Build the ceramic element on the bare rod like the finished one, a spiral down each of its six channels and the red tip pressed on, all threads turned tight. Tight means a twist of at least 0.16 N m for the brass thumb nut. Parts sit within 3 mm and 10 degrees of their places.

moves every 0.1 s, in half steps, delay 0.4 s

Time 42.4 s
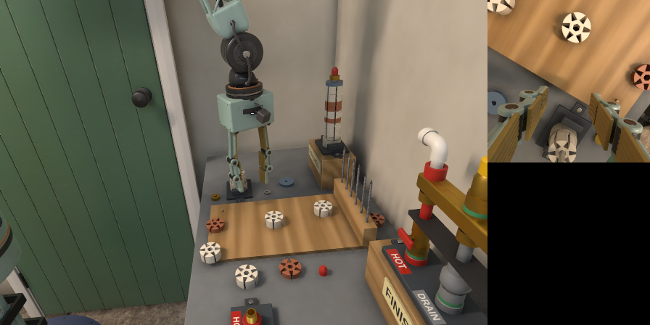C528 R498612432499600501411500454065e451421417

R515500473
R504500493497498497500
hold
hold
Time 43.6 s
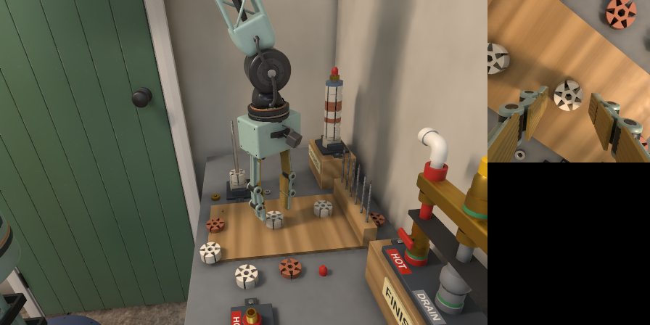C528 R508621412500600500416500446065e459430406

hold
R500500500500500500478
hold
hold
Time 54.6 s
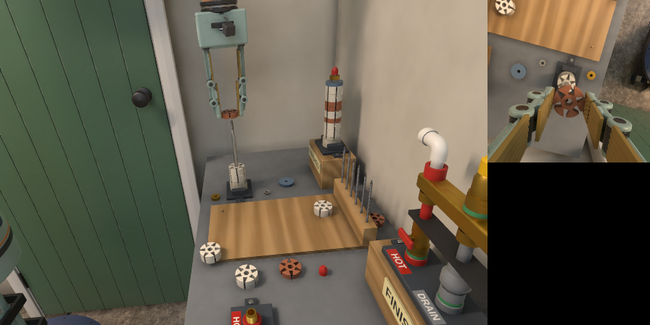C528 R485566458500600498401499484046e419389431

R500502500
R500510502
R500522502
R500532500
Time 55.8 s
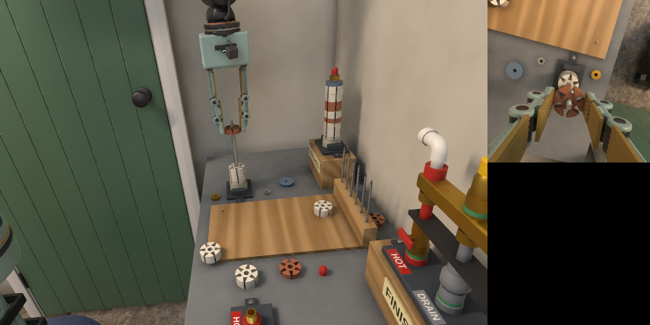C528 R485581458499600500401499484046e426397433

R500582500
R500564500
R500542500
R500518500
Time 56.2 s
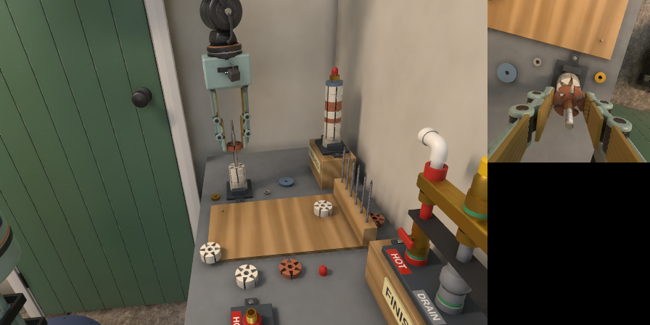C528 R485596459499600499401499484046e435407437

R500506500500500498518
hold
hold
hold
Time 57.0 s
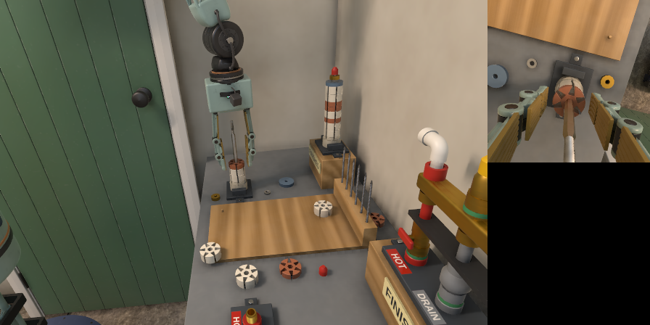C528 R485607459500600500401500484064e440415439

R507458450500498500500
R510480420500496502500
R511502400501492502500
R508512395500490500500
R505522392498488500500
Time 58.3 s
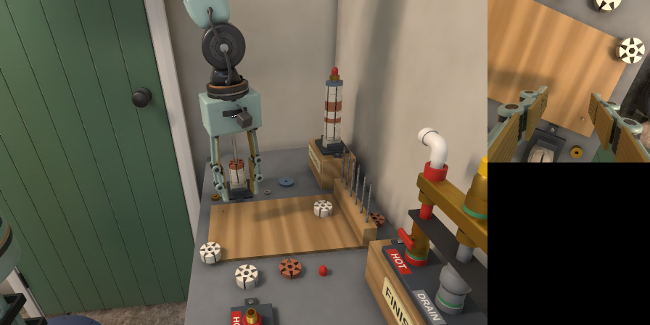C528 R488606410500600502406500467064e447412401

R505522398496488499500
R503518416498490500500
R503514439498492500500
R502506468496496499500
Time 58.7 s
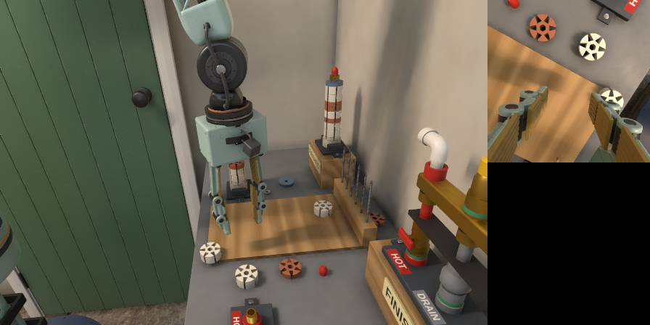C528 R490611386500600501410500457064e451416383

hold
R500500502
hold
hold
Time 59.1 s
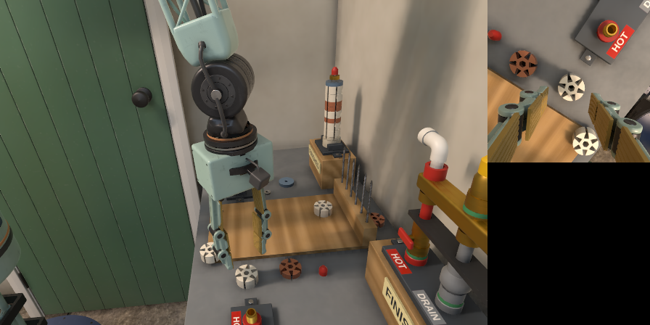C528 R490615369500600502413501451064e452418372

hold
R502518500
R502538500
R502548500
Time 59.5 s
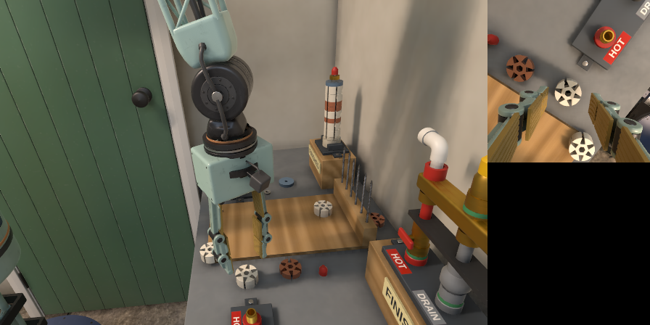C528 R490615369500600500413500451064e452418373

R500542500
R500534500
R502526499
R500512500
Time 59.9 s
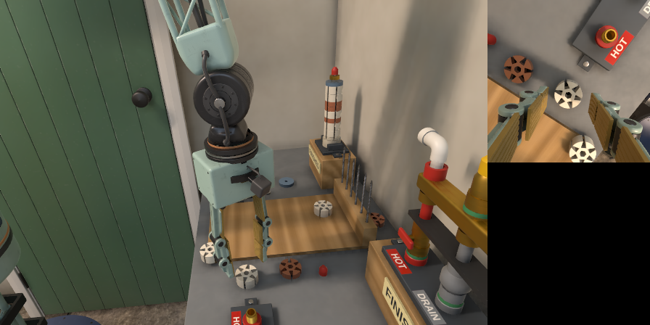C528 R491620369500600500413500451064e456424373

hold
hold
R500500500500500500478
hold
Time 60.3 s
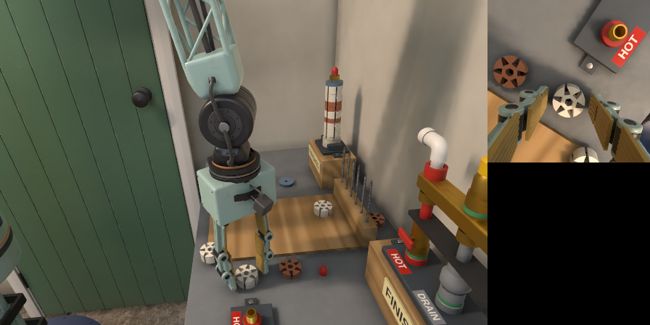C528 R491627369500600500413500451064e459429372

hold
hold
hold
hold
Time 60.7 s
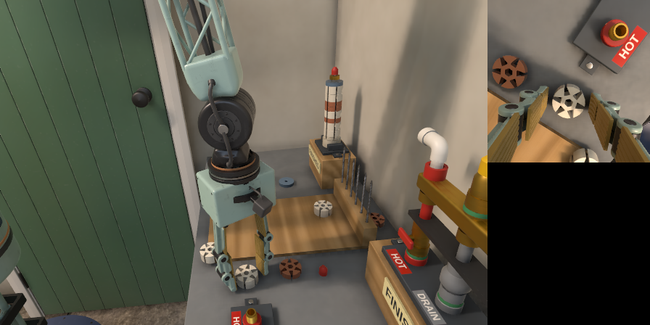C528 R491627369500600500413500451064e459429372

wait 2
R499474504
R499448512500498500500
R496434538500496500500
R496438563500494502500
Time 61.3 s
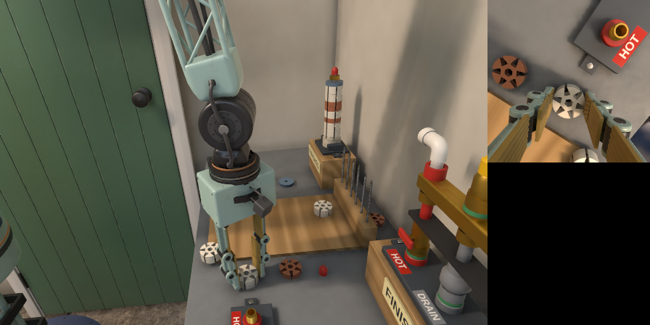C528 R491627369500600500413500451046e459429372

R495438577500492502500
R496436581500494502500
R496436581501494502500
R494436581501492502500
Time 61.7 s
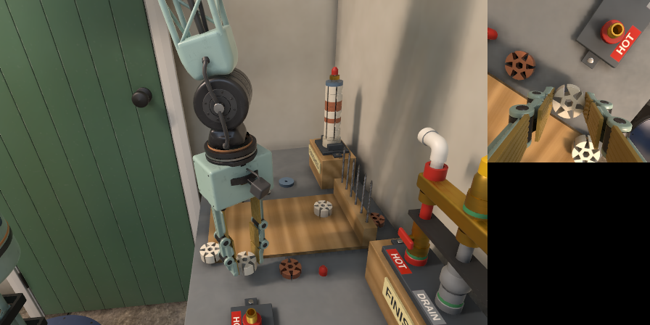C528 R490615377501600500414501449046e452418379

R494438579504492501500
R494438581504494501500
R496436581503494503500
R496436581501494502500
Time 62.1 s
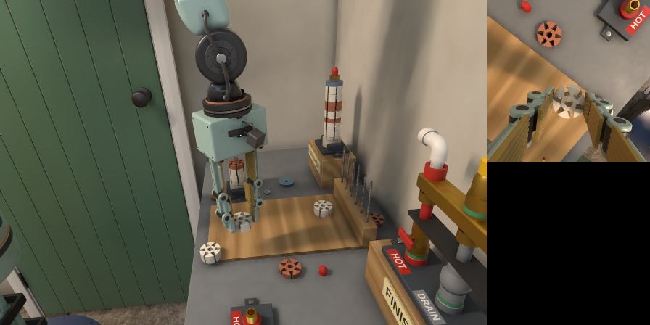C528 R489602393500600499417500445046e444406394

R496438580501494502500
R494438579502494500500
R494438579504492501500
R496438581504492501500
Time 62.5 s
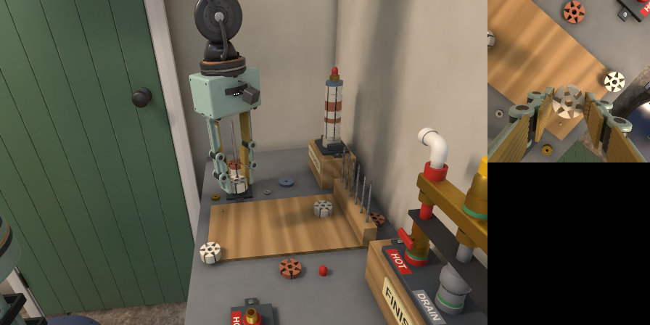C528 R488586413500600499420500440046e434397405

R497444586503494503500
R496452590501494502500
R495468594502492500500
R493484593502492500500
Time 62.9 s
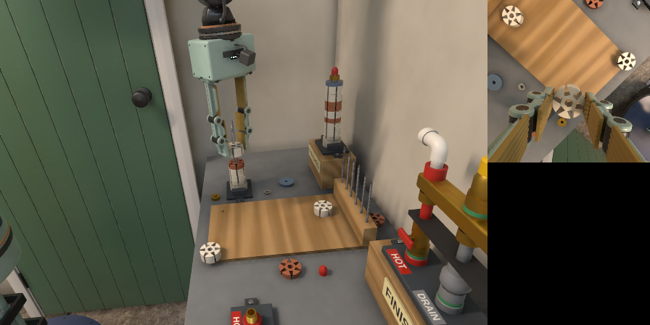C528 R487574428501600499423500436046e424389415

R496496580
R498504557504496501500
R499504529
hold
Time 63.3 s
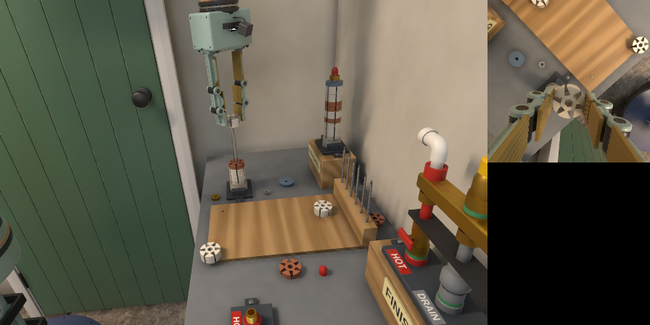C528 R485565448500600499426499432046e418387426

R500502498
hold
hold
hold
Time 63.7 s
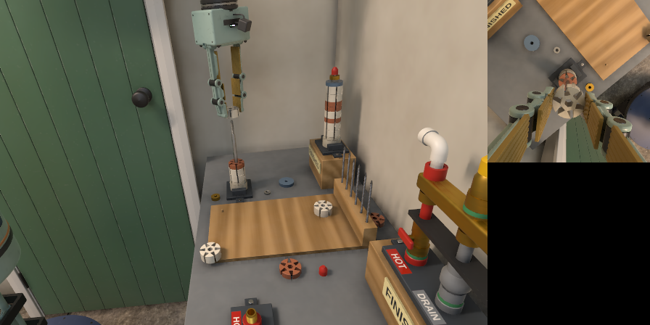C528 R485565459500600499428499430046e418388430

R500510500
R500522500
R500532498
R499534498
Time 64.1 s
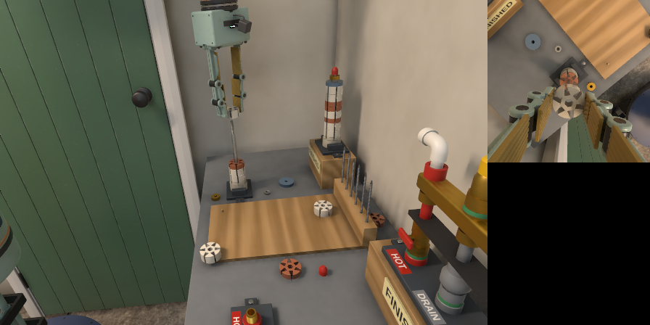C528 R485565459500600500428500431046e418388430

R500540500
R500544500
R500540500
R500534500
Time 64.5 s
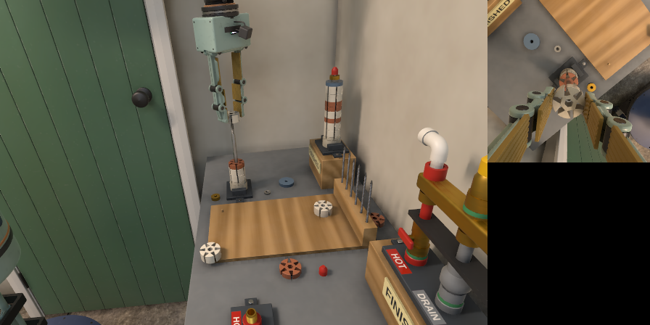C528 R485571458499600500428499431046e422391431

R500548500
R500568500
R500578500
R500574500
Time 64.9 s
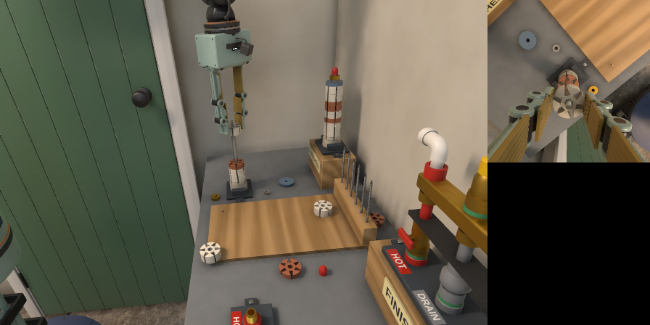C528 R485580458499600500428499431046e426397433

R500558500
R498538500
R500516500
R500504500500500500518
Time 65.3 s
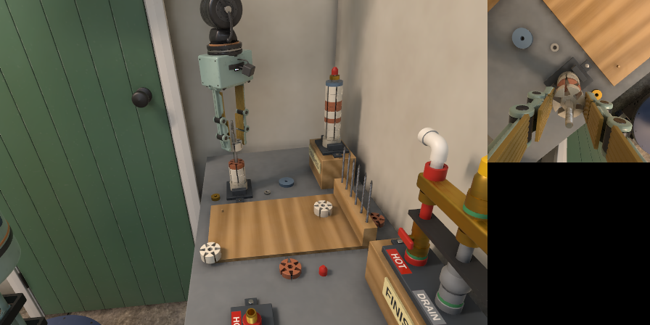C528 R485597458500600500428500431046e435407437

hold
hold
hold
hold
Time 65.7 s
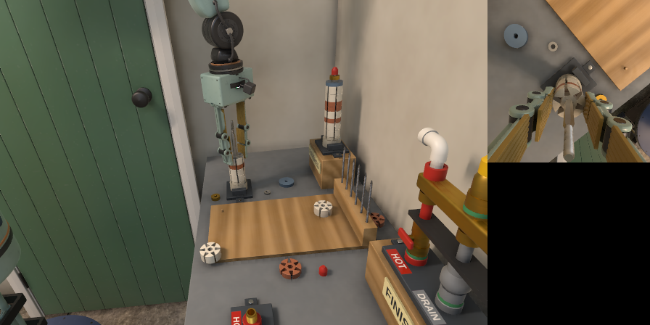C528 R485602458499600500428500431046e437411438

hold
R503480497
R509460488
R525460467
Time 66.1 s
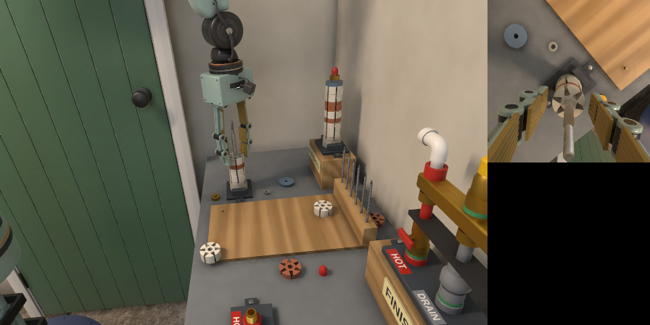C528 R485602458500600500428500431065e437411438

R542478447
R544500425500502502500
R537514412
R530524407
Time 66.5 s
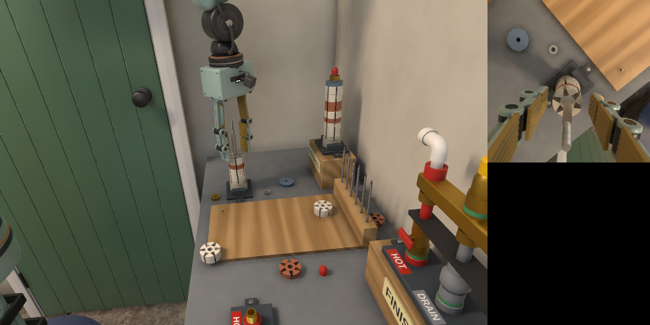C528 R487595455500600500428500430065e435407434

R528528406499502498500
R528526406
R528528408499502498500
R526528407
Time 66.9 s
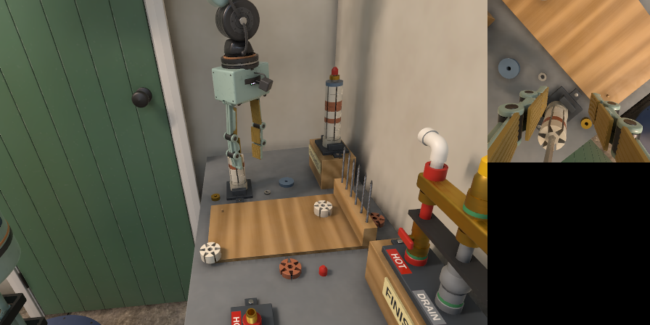C528 R496597437499600501428499431065e442409421

R526526406496502499500
R526526406496502499500
R526528407
R528528408499502498500
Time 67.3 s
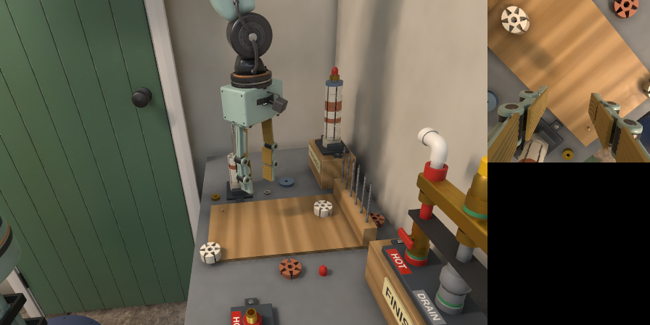C528 R503604414499600501427500432065e448414407

R528526408
R526528407497502497500
R525524411497502497500
R520520429
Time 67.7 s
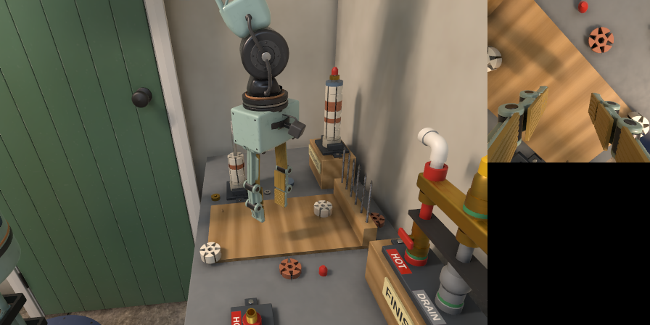C528 R508609396499600501426500433065e454420392

R515516448
R506508475496502499500
hold
hold
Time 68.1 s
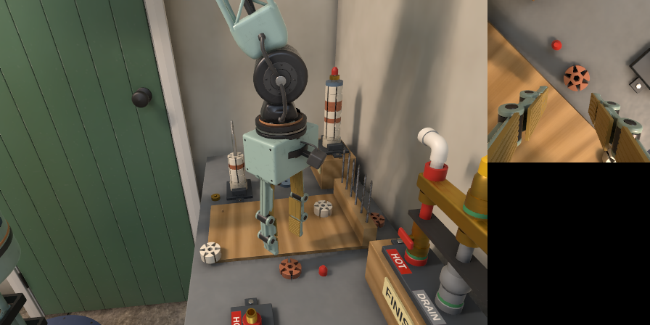C528 R513615377499600501425500434065e458426379

hold
R500500500
R502510500
R502528500
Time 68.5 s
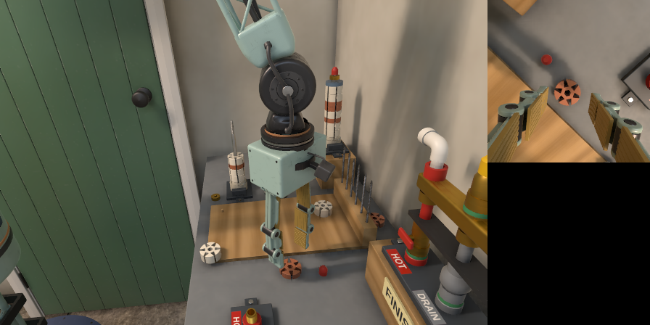C528 R514616374500600500424500435065e458427377

R501542502
R501546502
R502538500
R500530500
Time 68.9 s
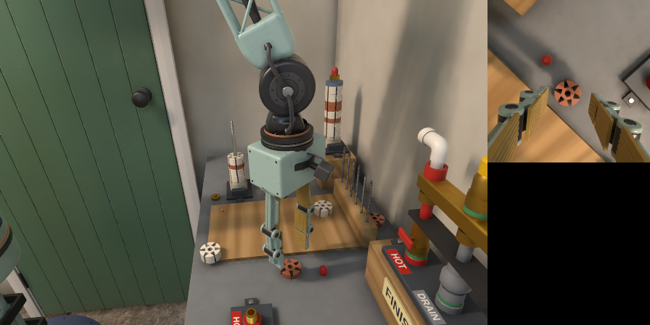C528 R514620374499600500424499435065e459430377

R500518500
hold
hold
hold
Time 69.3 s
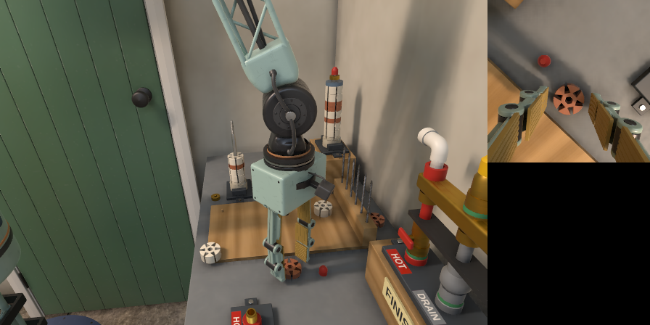C528 R514627374499600500424499435065e463437377

R500500500500500498478
hold
hold
hold
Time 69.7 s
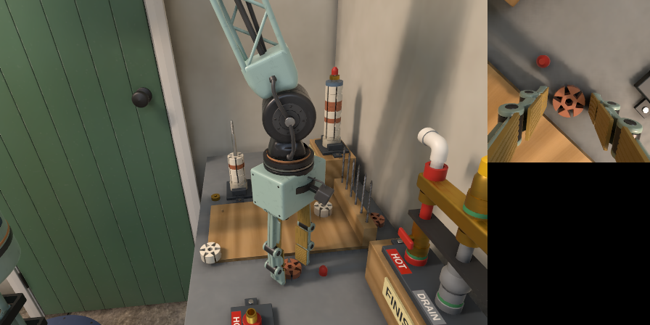C528 R514628374500600500424500435065e463437377

hold
hold
hold
hold
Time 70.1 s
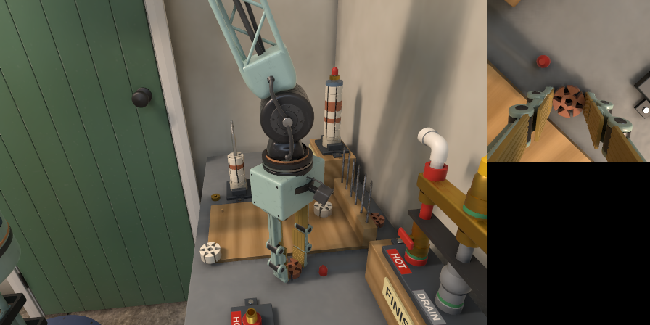C528 R514628374501600500424500435046e463437377

R497476503
R495450513
R487434536500498502500
R481436559
R477436575
R472434577
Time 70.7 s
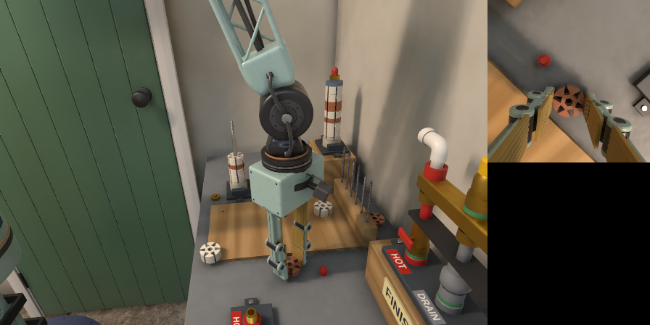C528 R514623375501600500424501435046e461432378

R472438577501498502500
R472438577
R474436576
R474436576501498502500
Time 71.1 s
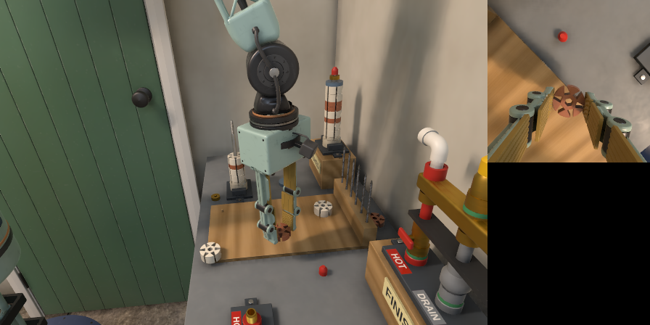C528 R509609390501600499425500434046e453419390

R474436576
R472438577
R474438578503498503500
R474438578
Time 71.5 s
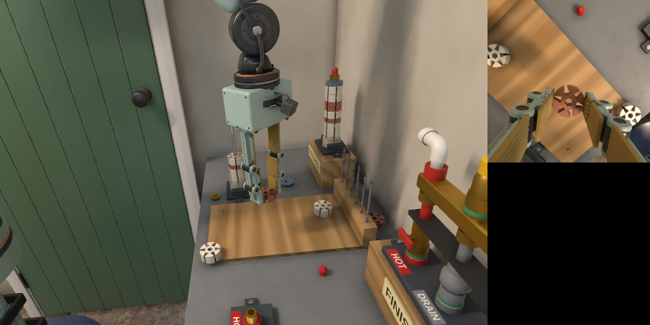C528 R503594406502600499426500433046e444407401

R474436576
R474438578501498502500
R471444581
R470452585
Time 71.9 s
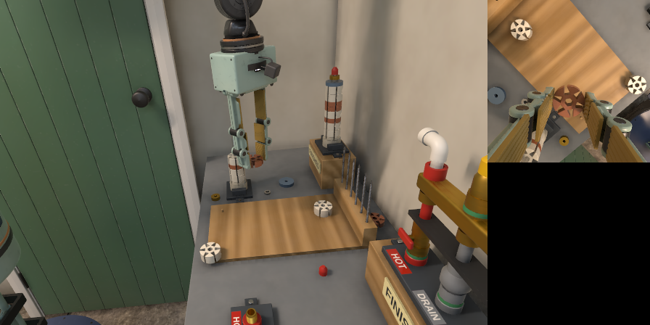C528 R497581423501600499427500432046e433397411

R469466589
R471482590
R476496577504498501500
R482504555
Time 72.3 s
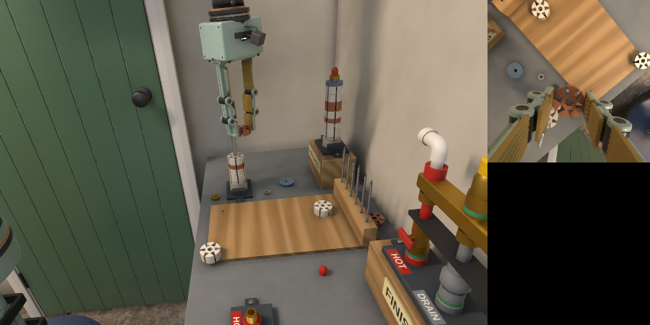C528 R491568441501600499427500431046e423389421

R489504526
R498504508
hold
hold
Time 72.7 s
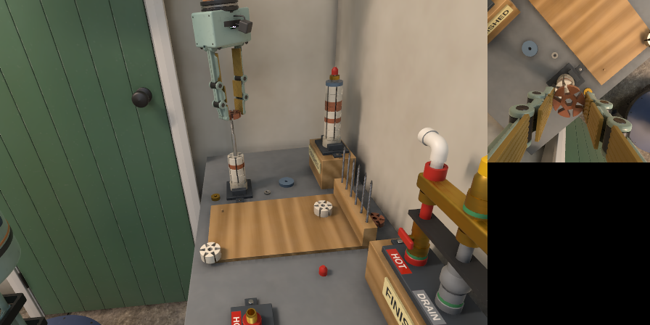C528 R485566458501600499428500431046e418388430

R500510498
R500522500
R500536500
R500540500
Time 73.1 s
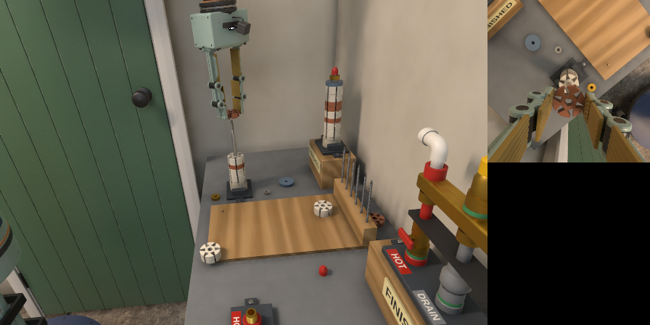C528 R485566458501600500428501431046e418388430

R500542500
R500544500
R500542500
R500544500
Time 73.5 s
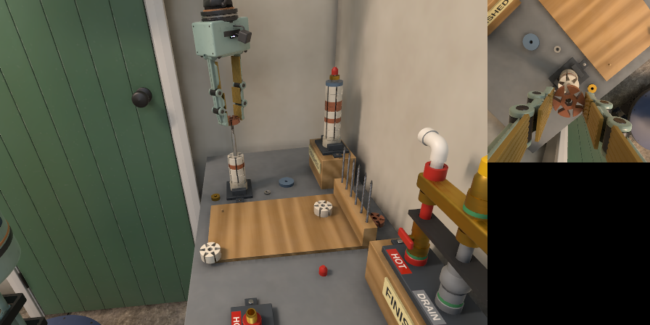C528 R485574458500600500428500431046e422392432

R500560500
R500574500
R500564500
R500542500
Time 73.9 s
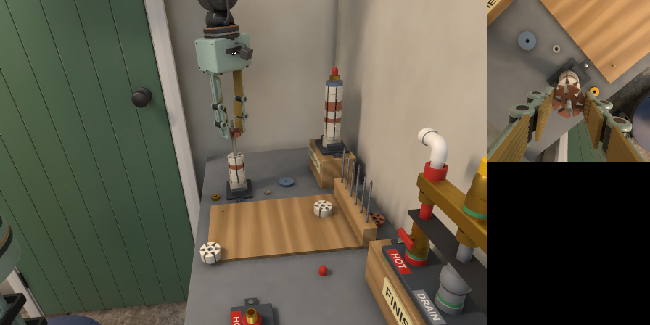C528 R485583458500600500428500431046e428398434

R498518500
R500506500500500500518
hold
hold
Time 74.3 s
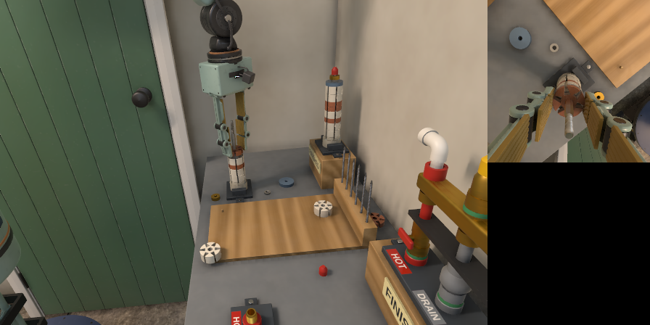C528 R485597458501600500428500431046e434407437

hold
hold
hold
R503478495
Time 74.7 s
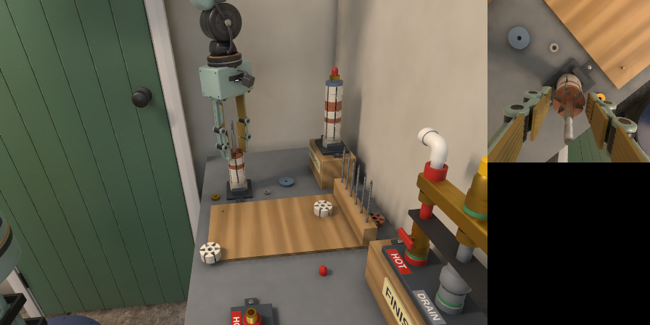C528 R485597458500600500428500431064e435408437

R511458488
R530458471500498500500
R555472454498494500500
R576482445499486498500
R586486447499478498500
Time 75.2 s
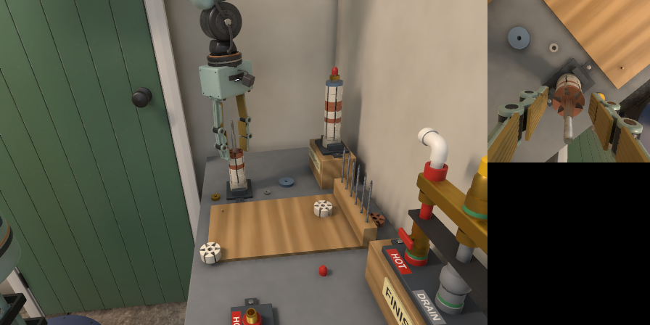C528 R486594458501600500428500431064e433405435

R593490449497474495500
R593490451496472493500
R590488453496472491500
R592490453498472491500
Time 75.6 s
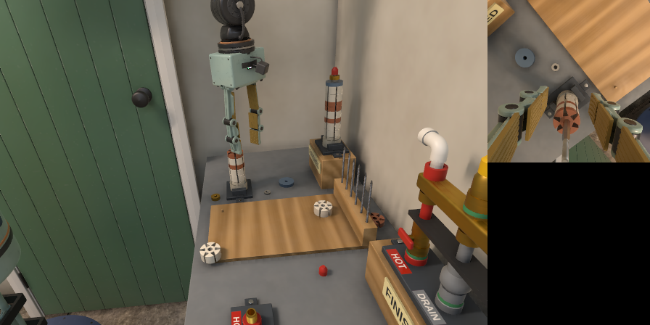C528 R498588448501600500433501425064e437405426

R594490454498472491500
R593488451496472491500
R592490453496472491500
R592490453496474491500
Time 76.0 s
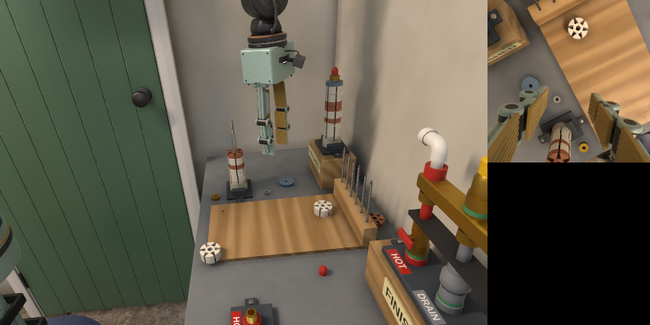C528 R521585436505600499453502412064e443410418

R592490453498474491500
R595492452498472491500
R595494452498472491500
R592500455496472491500
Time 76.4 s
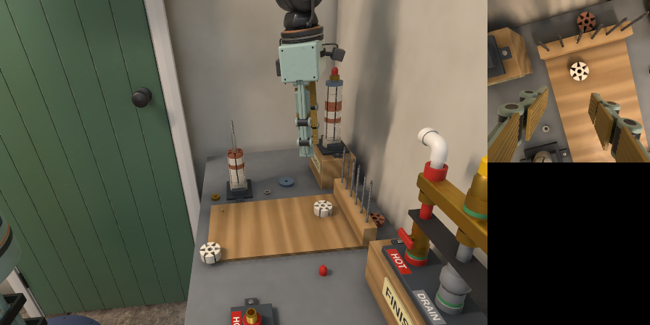C528 R539583427508600499471501404064e450417411

R583520459496474491500
R569548466499478489500
R545580478500488492500
R521596491
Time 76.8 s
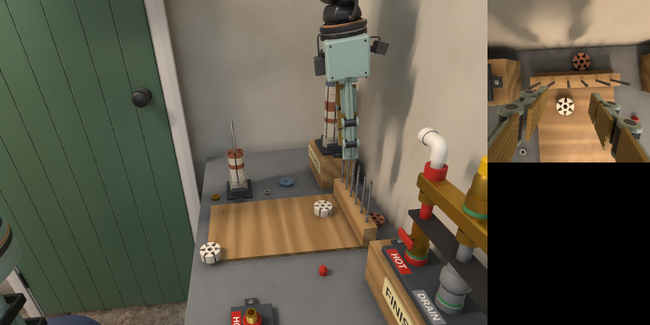C528 R560581416511599500492501400064e457428403

R509604498
R500602500
R498584501499500496500
R498560501
